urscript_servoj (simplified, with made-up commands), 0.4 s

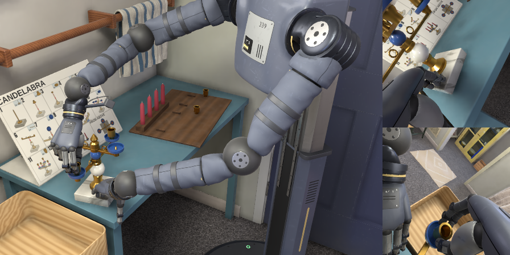R joints 62 30 -79 68 85 -43 -28, 623 -105 181, 0 0 -100, 54 84 0, 19, tips 15 28 124, 24 63 125, 7 62 125, -10 41 57, -22 41 52. L joints 33 -1 -41 45 69 -48 -81, 534 -66 32, 11 -16 -98, -9 98 -17, 96, tips 15 12 123, 21 -106 124, 4 -106 125, -13 -107 122, -28 -104 102. Torso joints 847. Base. Camera 735 935 882, -36 -79 -49, -91 40 3
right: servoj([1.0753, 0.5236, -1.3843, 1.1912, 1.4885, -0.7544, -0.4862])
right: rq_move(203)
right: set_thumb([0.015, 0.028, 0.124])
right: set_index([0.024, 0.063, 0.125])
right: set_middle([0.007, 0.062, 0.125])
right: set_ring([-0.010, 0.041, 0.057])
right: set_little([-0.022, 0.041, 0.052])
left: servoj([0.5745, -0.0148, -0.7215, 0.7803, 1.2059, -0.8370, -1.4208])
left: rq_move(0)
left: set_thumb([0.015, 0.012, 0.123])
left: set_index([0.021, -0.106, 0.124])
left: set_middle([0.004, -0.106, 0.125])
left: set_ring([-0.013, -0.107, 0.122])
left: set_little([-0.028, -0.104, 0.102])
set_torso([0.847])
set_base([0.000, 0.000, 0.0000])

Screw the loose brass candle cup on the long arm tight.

right: servoj([1.0484, 0.5516, -1.3846, 1.3137, 1.1382, -0.7234, 0.0427])
right: rq_move(243)
right: set_thumb([0.018, 0.048, 0.118])
right: set_index([0.022, 0.055, 0.122])
right: set_middle([0.006, 0.052, 0.121])
right: set_ring([-0.011, 0.042, 0.056])
right: set_little([-0.021, 0.041, 0.051])
left: servoj([0.5790, -0.0198, -0.7263, 0.7659, 1.1974, -0.8339, -1.4144])
left: set_index([0.021, -0.105, 0.124])
left: set_middle([0.003, -0.106, 0.126])
set_base([0.000, 0.000, 0.0002])
